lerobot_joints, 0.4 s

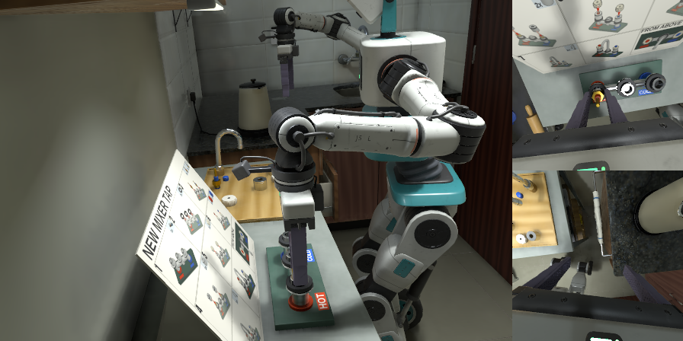R joints 120 53 -97 109 -67 100 -123, 400 -241 1070, 0 0 -100, 0 -100 0, 128. L joints 122 104 -109 80 80 -101 -11, 270 682 931, 0 0 -100, 21 -98 0, 35. Torso joints 343. Base. Camera 188 1274 1367, 22 -90 -37, -98 -20 -9
{"right_j1.pos": 120.1, "right_j2.pos": 53.2, "right_j3.pos": -96.7, "right_j4.pos": 109.4, "right_j5.pos": -67.1, "right_j6.pos": 100.4, "right_j7.pos": -122.7, "right_grip.pos": 100, "left_j1.pos": 122.5, "left_j2.pos": 103.7, "left_j3.pos": -108.7, "left_j4.pos": 80.1, "left_j5.pos": 80.4, "left_j6.pos": -101.4, "left_j7.pos": -11.0, "left_grip.pos": 27, "t1.pos": 343.4, "forward.pos": 0.0, "left.pos": 0.0, "turn_left.pos": 0.0}

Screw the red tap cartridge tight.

{"right_j1.pos": 120.1, "right_j2.pos": 53.2, "right_j3.pos": -96.7, "right_j4.pos": 109.4, "right_j5.pos": -67.2, "right_j6.pos": 100.4, "right_j7.pos": -122.7, "right_grip.pos": 100, "left_j1.pos": 125.3, "left_j2.pos": 103.7, "left_j3.pos": -110.7, "left_j4.pos": 79.4, "left_j5.pos": 79.8, "left_j6.pos": -102.2, "left_j7.pos": 39.6, "left_grip.pos": 27, "t1.pos": 343.7, "forward.pos": -0.2, "left.pos": 0.0, "turn_left.pos": 0.0}
